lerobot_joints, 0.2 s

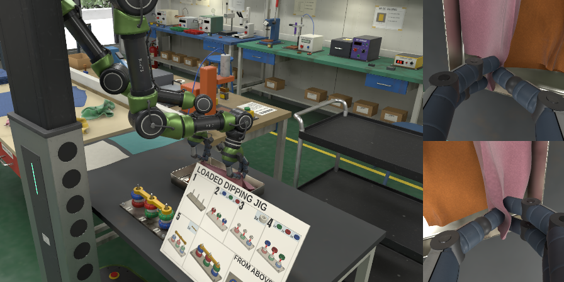R joints 22 -2 90 -6 -107 -17, 426 -359 88, 33 -3 -94, 94 -9 33, 0, tips 0 3 143, 12 17 146, -12 17 146. L joints -47 25 55 14 -96 41, 445 -164 98, 32 -3 -95, -94 9 -32, 0, tips 0 8 145, 12 -3 148, -12 -13 145. Torso joints 790. Base. Camera -626 -1132 814, 69 60 -41, 66 -75 2
{"right_j1.pos": 22.3, "right_j2.pos": -2.1, "right_j3.pos": 89.6, "right_j4.pos": -5.8, "right_j5.pos": -107.4, "right_j6.pos": -17.5, "right_grip.pos": 0, "right_thumb_x.pos": 0.0, "right_thumb_y.pos": 3.1, "right_thumb_z.pos": 143.1, "right_index_x.pos": 11.5, "right_index_y.pos": 17.4, "right_index_z.pos": 145.7, "right_middle_x.pos": -11.5, "right_middle_y.pos": 17.1, "right_middle_z.pos": 146.1, "left_j1.pos": -47.0, "left_j2.pos": 25.1, "left_j3.pos": 55.1, "left_j4.pos": 13.8, "left_j5.pos": -96.1, "left_j6.pos": 40.8, "left_grip.pos": 0, "left_thumb_x.pos": 0.0, "left_thumb_y.pos": 7.8, "left_thumb_z.pos": 145.1, "left_index_x.pos": 11.5, "left_index_y.pos": -2.6, "left_index_z.pos": 147.6, "left_middle_x.pos": -11.5, "left_middle_y.pos": -13.1, "left_middle_z.pos": 145.1, "t1.pos": 790.3, "forward.pos": 0.0, "left.pos": 0.0, "turn_left.pos": 0.0}

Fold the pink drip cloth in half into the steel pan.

{"right_j1.pos": 22.1, "right_j2.pos": -2.2, "right_j3.pos": 89.4, "right_j4.pos": -6.3, "right_j5.pos": -107.6, "right_j6.pos": -17.3, "right_grip.pos": 0, "right_thumb_x.pos": 0.0, "right_thumb_y.pos": 6.5, "right_thumb_z.pos": 141.7, "right_index_x.pos": 11.5, "right_index_y.pos": 14.3, "right_index_z.pos": 144.8, "right_middle_x.pos": -11.5, "right_middle_y.pos": 12.3, "right_middle_z.pos": 144.1, "left_j1.pos": -47.1, "left_j2.pos": 24.8, "left_j3.pos": 55.1, "left_j4.pos": 14.0, "left_j5.pos": -95.7, "left_j6.pos": 41.3, "left_grip.pos": 0, "left_thumb_x.pos": 0.0, "left_thumb_y.pos": 0.1, "left_thumb_z.pos": 141.7, "left_index_x.pos": 11.5, "left_index_y.pos": 5.3, "left_index_z.pos": 143.8, "left_middle_x.pos": -11.5, "left_middle_y.pos": -13.4, "left_middle_z.pos": 145.0, "t1.pos": 790.3, "forward.pos": 0.0, "left.pos": 0.2, "turn_left.pos": 0.0}
